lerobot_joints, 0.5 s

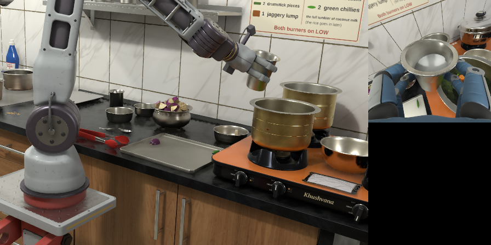R joints 49 1 125 107 33 -20, 778 -345 316, 90 -25 -37, -34 -91 -23, 62, tips 18 -39 146, 18 39 146, -18 36 146, -18 -37 146. Torso joints 336. Camera -476 -845 509, 83 49 -27, 53 -85 6
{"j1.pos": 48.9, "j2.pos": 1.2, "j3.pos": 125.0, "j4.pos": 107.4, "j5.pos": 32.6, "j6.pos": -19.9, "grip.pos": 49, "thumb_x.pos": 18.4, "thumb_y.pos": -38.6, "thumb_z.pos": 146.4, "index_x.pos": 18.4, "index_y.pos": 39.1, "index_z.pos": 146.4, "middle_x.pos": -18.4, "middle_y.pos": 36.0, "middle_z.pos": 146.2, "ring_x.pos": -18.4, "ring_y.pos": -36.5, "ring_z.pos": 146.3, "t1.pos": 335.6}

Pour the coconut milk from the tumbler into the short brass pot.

{"j1.pos": 50.0, "j2.pos": 2.0, "j3.pos": 123.9, "j4.pos": 105.9, "j5.pos": 33.1, "j6.pos": -17.5, "grip.pos": 37, "thumb_x.pos": 18.4, "thumb_y.pos": -19.8, "thumb_z.pos": 142.5, "index_x.pos": 18.4, "index_y.pos": 13.0, "index_z.pos": 140.4, "middle_x.pos": -18.4, "middle_y.pos": 7.8, "middle_z.pos": 138.4, "ring_x.pos": -18.4, "ring_y.pos": -8.7, "ring_z.pos": 138.7, "t1.pos": 335.6}
